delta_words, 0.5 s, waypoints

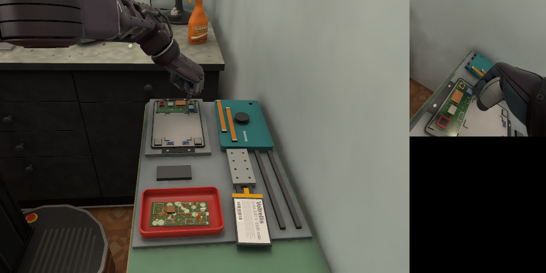R -21 373 640, -2 100 6, 100 1 6, 0, tips 19 38 68, 14 40 105, 5 37 63, -9 34 56, -19 32 51. Base. Camera 1317, 3 61 79, 100 -5 0

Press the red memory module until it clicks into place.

R left 72 down 19 away 10 tipnear 3 ccw 1 tipright 10t498499499i500500500m500500500r500500500l500500500 B500500500
